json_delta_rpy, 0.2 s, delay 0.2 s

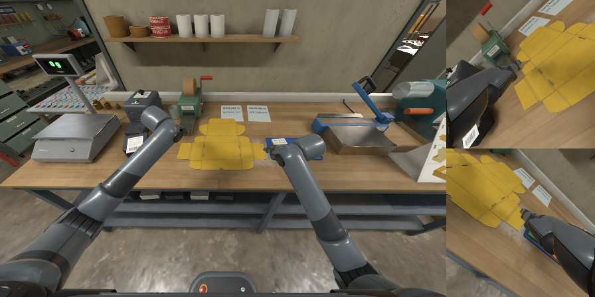R 534 -233 962, -8 0 -100, 100 4 -8, 27, tips 58 103 74, 33 140 100, 6 153 102, -22 144 97. L 620 195 997, -9 1 -100, -99 5 9, 27, tips 58 -103 74, 33 -140 100, 6 -153 102, -22 -144 97. Base. Head 0 46. Camera 133 0 1481, 70 0 -72, 0 -100 0

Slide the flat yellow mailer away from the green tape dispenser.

{"right": {"position": {"x": 42.4, "y": 17.0, "z": -12.4}, "rotation": {"roll": -0.1, "pitch": 1.5, "yaw": 0.8}}, "left": {"position": {"x": 32.1, "y": 1.8, "z": -30.0}, "rotation": {"roll": 0.0, "pitch": 0.4, "yaw": -0.7}}}
